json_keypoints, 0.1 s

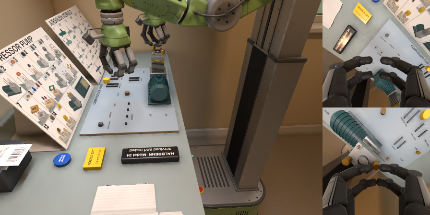R 366 -70 998, -9 -9 -99, 72 -70 0, 11, tips 19 -14 131, 18 14 130, -18 7 131, -18 -7 131. L 491 238 1006, 0 0 -100, 65 -76 0, 15, tips 19 15 131, 18 -16 131, -18 -15 130, -18 15 130. Base. Camera 390 846 1278, -4 -83 -55, -100 5 0
{"right": {"points": [376.3, -59.1, 1117.3, 354.6, -58.8, 998.2, 377.1, -80.6, 998.2], "thumb": [18.5, -13.7, 130.7], "index": [18.4, 13.7, 130.5], "middle": [-18.4, 7.0, 131.2], "ring": [-18.4, -7.0, 131.1]}, "left": {"points": [490.6, 238.2, 1126.5, 501.9, 225.1, 1006.4, 479.3, 251.6, 1006.5], "thumb": [18.6, 15.4, 130.8], "index": [18.4, -15.5, 130.8], "middle": [-18.4, -15.3, 130.4], "ring": [-18.4, 14.8, 130.3]}, "base": [0.0, 0.0, 0.000]}

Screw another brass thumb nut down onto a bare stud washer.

{"right": {"points": [376.2, -58.3, 1116.7, 358.1, -58.9, 997.7, 369.8, -75.1, 997.7], "thumb": [18.5, -9.7, 128.7], "index": [18.4, 6.7, 127.5], "middle": [-18.4, 3.0, 127.2], "ring": [-18.4, -3.0, 127.1]}, "left": {"points": [490.5, 238.2, 1126.5, 501.8, 225.0, 1006.5, 479.2, 251.6, 1006.6], "thumb": [18.6, 15.2, 130.7], "index": [18.4, -15.6, 131.0], "middle": [-18.4, -14.5, 130.4], "ring": [-18.4, 15.1, 130.5]}, "base": [0.1, 0.0, 0.000]}
